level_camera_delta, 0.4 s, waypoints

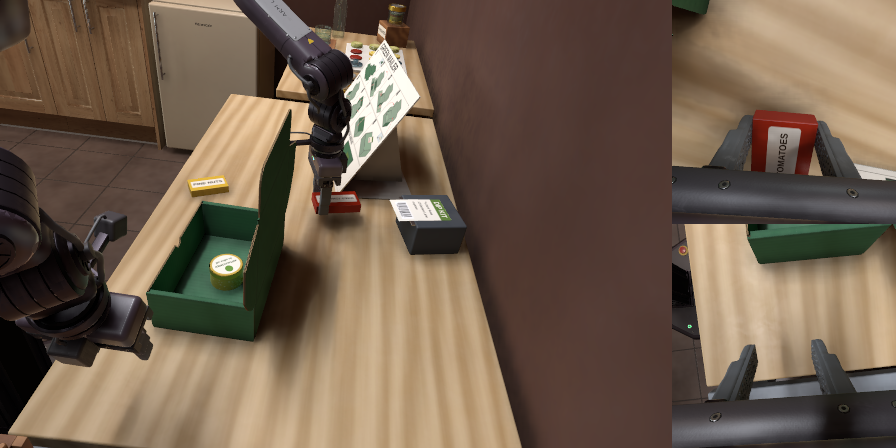R -213 475 351, 4 93 36, 100 0 -10, 51. L 26 559 823, 0 100 0, -23 0 97, 55. Base. Camera 608, 6 60 80, 99 -11 0

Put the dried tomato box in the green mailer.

R500500500500500500500 L521424516500503501498 B500500500
